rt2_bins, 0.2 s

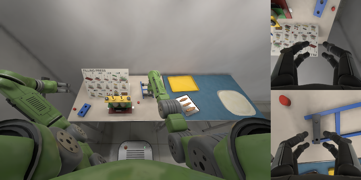R 588 -148 906, 0 0 -100, 99 -10 0, 40, tips 19 -28 147, 18 28 147, -18 28 146, -18 -28 146. L 443 461 1195, 50 -1 -87, 0 100 0, 36, tips 18 26 146, 18 -26 146, -18 -26 146, -18 26 147. Base. Camera 107 1 1672, 56 0 -83, -1 -100 0

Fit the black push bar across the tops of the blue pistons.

0 128 128 112 128 128 128 175 128 128 128 128 128 128 128 128 128 128 128 128 127 128 128 128 128 128 182 128 128 128 128 128 128 128 128 128 128 128 128 127 128 128
